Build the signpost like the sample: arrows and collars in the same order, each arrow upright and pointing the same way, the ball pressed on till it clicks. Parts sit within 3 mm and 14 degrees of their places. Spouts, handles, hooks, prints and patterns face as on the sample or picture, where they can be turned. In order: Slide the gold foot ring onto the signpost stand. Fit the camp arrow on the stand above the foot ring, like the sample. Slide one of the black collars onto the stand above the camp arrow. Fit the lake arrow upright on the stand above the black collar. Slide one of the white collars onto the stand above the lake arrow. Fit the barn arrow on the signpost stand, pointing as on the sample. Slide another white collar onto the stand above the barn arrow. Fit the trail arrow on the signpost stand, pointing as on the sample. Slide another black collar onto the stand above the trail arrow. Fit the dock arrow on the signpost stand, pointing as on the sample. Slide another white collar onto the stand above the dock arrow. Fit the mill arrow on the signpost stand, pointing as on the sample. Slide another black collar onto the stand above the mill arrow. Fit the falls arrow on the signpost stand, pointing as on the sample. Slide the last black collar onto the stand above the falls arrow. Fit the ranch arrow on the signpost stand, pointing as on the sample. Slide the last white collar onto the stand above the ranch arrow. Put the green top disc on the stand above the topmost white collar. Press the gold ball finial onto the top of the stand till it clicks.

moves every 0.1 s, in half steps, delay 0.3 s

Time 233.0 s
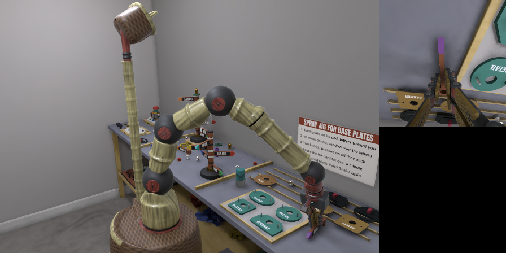C517 R621688499523594526426500568009e524558499

R489426495
R482402497500498500500
R477388505500496500500
R471390518500492500500
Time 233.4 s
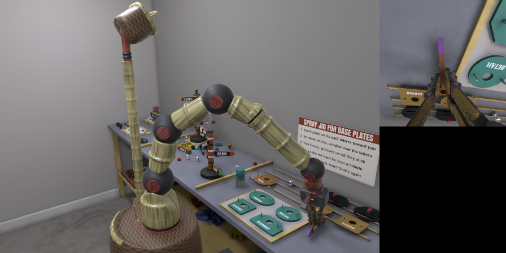C517 R620680498524594526426500568009e520555500

R465398539499488502500
R459410558499484502500
R455426578499480502500
R452436588502478501500
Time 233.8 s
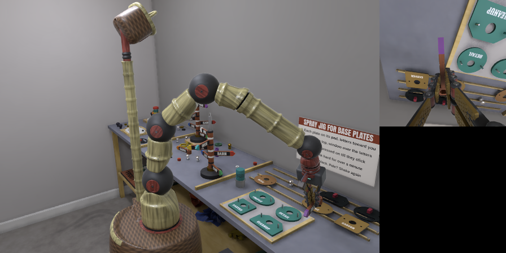C517 R614658502523594527423501564009e507545503

R450444593502478501500
R450444593502478501500
R450446593502476501500
R450446591502476501500
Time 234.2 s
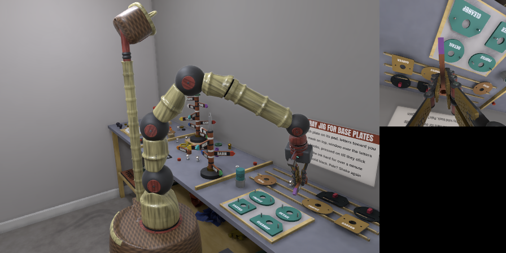C517 R606646517519594529416501554009e499541508

R450446591501478503500
R450446593501478503500
R450444593502478501500
R450444591502476501500
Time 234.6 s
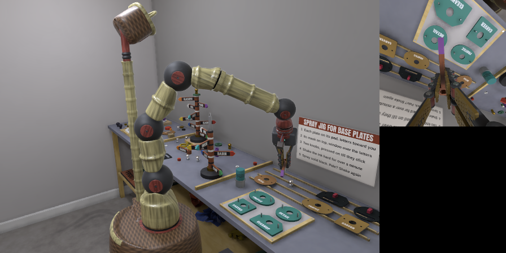C517 R594634539514594532407501538009e486536514

R449446591502476501500
R450446591502478501500
R451446589502478501500
R451444589502476501500
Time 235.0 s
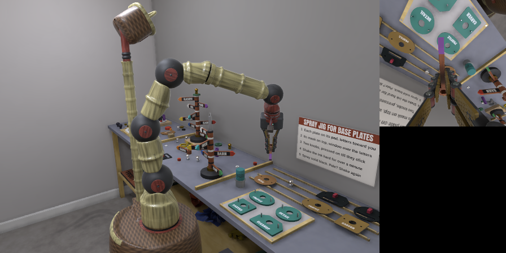C517 R584623558508594533402501522009e479534516

R450444591502476501500
R450446591502478501500
R451446589502478501500
R451446589503478503500
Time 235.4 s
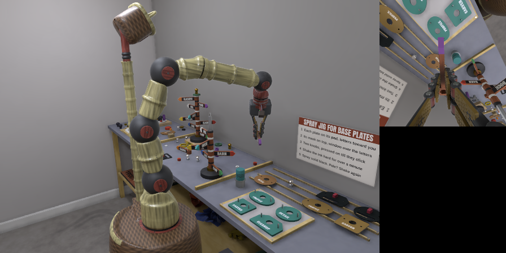C517 R574612577503594534400501506009e475533518

R451446589503478503500
R453446590502476501500
R450444591502476501500
R449444591502478501500
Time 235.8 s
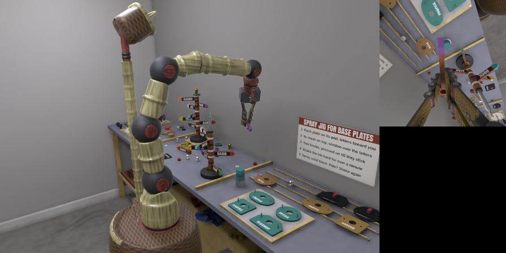C517 R564601596497594534400500490009e475532521

R450446587502478501500
R453448584504478501500
R460454575504482501500
R467464559502486501500
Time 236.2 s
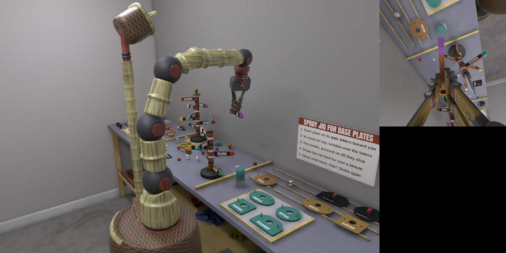C517 R554590616492594532403501474009e479532527

R478482537502490501500
R486498519502494501500
hold
hold
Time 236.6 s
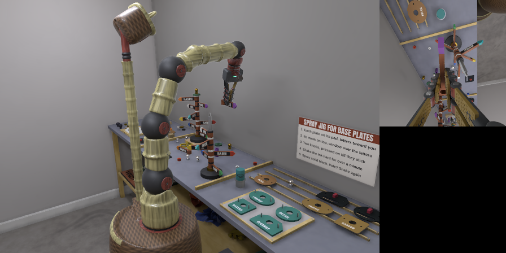C517 R547584629488594532407501464009e482533534

hold
R499498497
hold
R499498496
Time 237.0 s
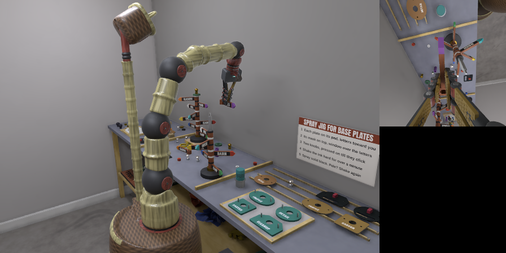C517 R547584630488594532407501463009e482534534

R500498494
hold
hold
hold
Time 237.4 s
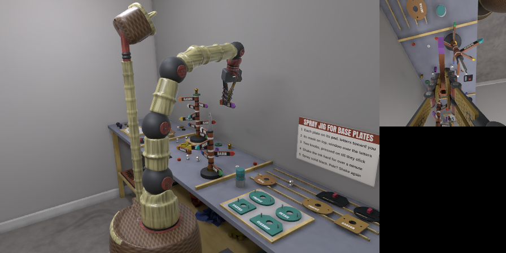C517 R547585630488594532407501463009e482534534

R484500491
R469504486
R452506479
R441508473
R436512471
